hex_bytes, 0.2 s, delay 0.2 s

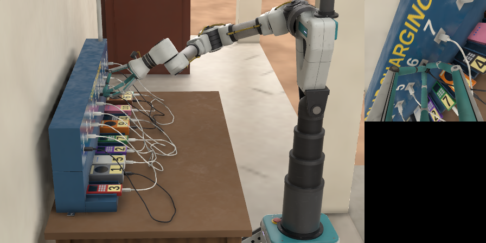R -299 844 2193, -81 59 -2, 59 81 2, 5, tips 0 -3 194, 11 3 197, -12 4 197. Base. Camera 1052, 0 40 91, 100 0 0

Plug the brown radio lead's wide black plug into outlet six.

7F87FF80B80C8087EFF7B80080080080080080080080D800800800800
